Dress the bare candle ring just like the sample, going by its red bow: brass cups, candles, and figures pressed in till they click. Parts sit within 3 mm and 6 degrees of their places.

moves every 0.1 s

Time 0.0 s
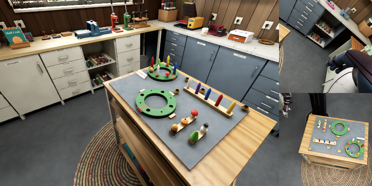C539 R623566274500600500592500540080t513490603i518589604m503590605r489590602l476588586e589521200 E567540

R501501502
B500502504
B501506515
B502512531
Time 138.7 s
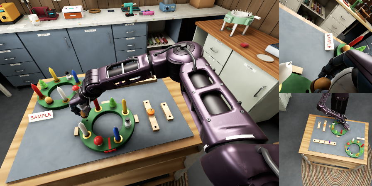C547 R440612329500600500402500520018t513523604i520553605m505555605r492536547l482535542e527550325 E480546

Rt501516495i499493498m500491497
R499501499
hold
R499502499
R500504498
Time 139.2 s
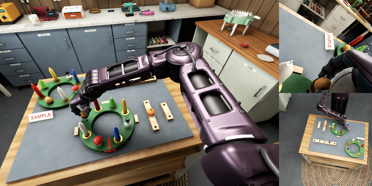C547 R440612329500600500402500521018t512523604i520553605m505556606r492536547l482535542e527550325 E480546

R500507497
R500508497
R500508498
R500507498
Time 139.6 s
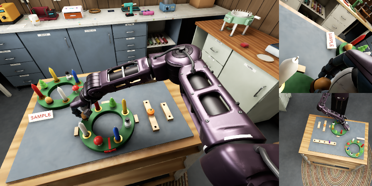C547 R440614328500600500402500521018t512523604i520553605m505556606r492536547l482535542e527552325 E480546

R500507499
hold
R499502499
hold
hold
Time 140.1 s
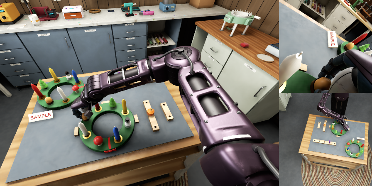C547 R440616328500600500402500521018t512523604i520553605m505556606r492536547l482535542e527553325 E480546

hold
hold
hold
R500501498
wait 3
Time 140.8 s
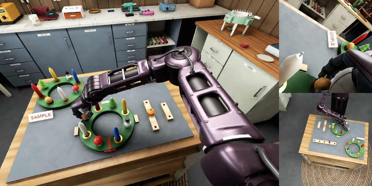C547 R440616328500600500402500521018t512523604i520553605m505556606r492536547l482535542e527553325 E480546

R500505499
R500509499
R500511499
R500511498
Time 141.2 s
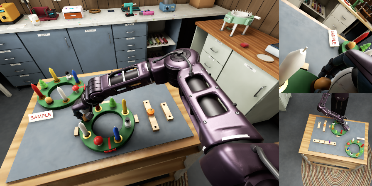C547 R440618328499600500402499521018t512524604i520554605m505556605r492536547l482535542e527554325 E480546

R500509498t501517495i498492497m500490496
Rt502519494i498490497m500489496
R500508498499500499500t502521492i498489496m500488495
Rt502523492m500487495
hold
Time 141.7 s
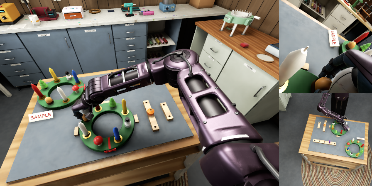C547 R440619328499600500402499521018t512523604i519553604m505555604r492536547l482535542e527555325 E480546

R501506498m500488496
R501504498
R501502498
R500500498
R500499498
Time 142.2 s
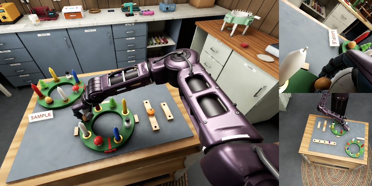C547 R440618328500600500402500521018t512524604i519553605m505556605r492536547l482535542e527555325 E480546

R500499498
Rt502519494i499490497m499488496
Rt502516495i499491497m499489496
Rt502518494i499490497m500488496
R500500499t502515495i499492497m500491496
R500502499t500505499i499497499m500497499
R500503499t500499500i500501500m499501500
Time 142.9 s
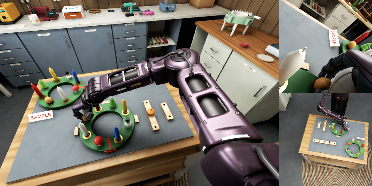C547 R440618328500600500402500521019t512523604i520554605m505556605r492536547l482535542e527555325 E480546

Rt500497500i500503500m500503500
R500502499t500495500i500505500m500505500
Rt500488500i500513500m500511499r500500503l501498502
R499498499t500490500r500499503l500499504
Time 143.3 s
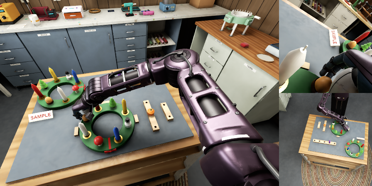C547 R441619328500600500402500521036t512515604i520563605m505564605r492536548l482534543e527555325 E480546

R499490499t500494500i500507500m500506500r500498506
R500482499500501500500m501501500r500499504l500499505
R503473499500504500500r500500503e507479500
R508469499500507500500r500500503l501499503e509473499
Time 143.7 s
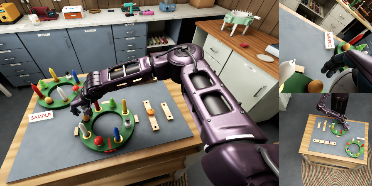C547 R441611328500600500403500524043t512512604i520567605m506568605r492534553l482532549e528552325 E480546

R522471500500512500500r500500502e523476499
R536479500500516499500e535482498
R543484502500519500500r500500501e540488497
R542488503500520500500e537489495
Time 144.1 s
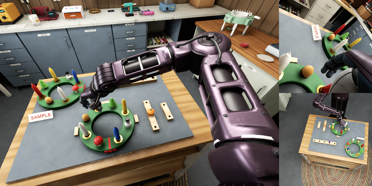C547 R455602329499600500411499545043t512512604i520567605m506567605r492534555l482532550e540544324 E480546

R539490506500520499500
R537492509500519499500
R536491514500519499500
R535491518500519499500
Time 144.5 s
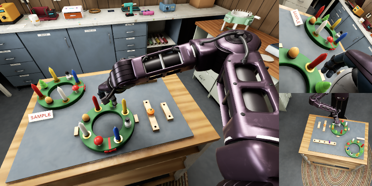C547 R468598333499600500423500564043t512512604i520567605m506567605r492534555l482532550e553541322 E480546

R533490523500520499500
R531490527500519499500e520493492
R531490531500518499500e520491491
R529491532500516499500
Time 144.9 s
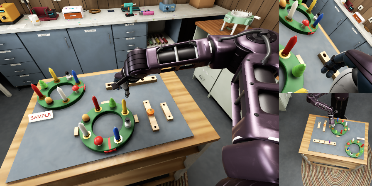C547 R483593345500600499445500583043t512512604i520567605m506567605r492534555l482532550e562539319 E480546

R523495525500512500500
R514499516
R506502507
hold
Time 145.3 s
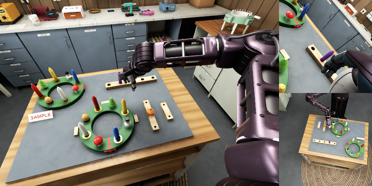C547 R488593351500600499451501587043t512512604i520567605m506567605r492534555l482532550e566540317 E480546

hold
hold
hold
hold
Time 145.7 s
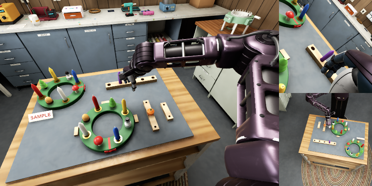C547 R488593351500600499451500587043t512512604i520567605m506567605r492534555l482532550e566540317 E480546

hold
hold
hold
hold
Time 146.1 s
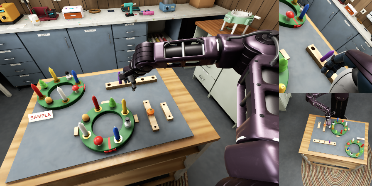C547 R488593351500600499451500587043t512512604i520567605m506567605r492534555l482532550e566540317 E480546

done
